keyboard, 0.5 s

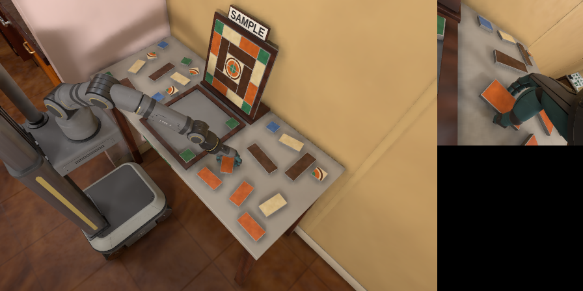R 42 945 559, 0 100 0, 99 0 -14, 54, tips 13 6 104, 18 73 105, 3 72 105. Base. Camera 960, 1 83 56, 100 -1 0

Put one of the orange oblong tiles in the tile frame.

> r2 w1 x25 thumb 1 10 -1 index 0 -7 -1 middle 1 -4 -1
